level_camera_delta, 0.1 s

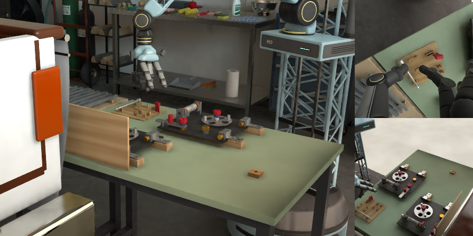R -126 574 2156, 3 99 -12, 48 -11 -87, 26, tips 0 -26 176, 30 124 157, 0 24 178, -30 124 157. Base. Camera 674, 1 32 95, 100 -2 0

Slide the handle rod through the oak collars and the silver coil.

R490507510498483501501t500499501i500500500m500500500r500500500 B500500500
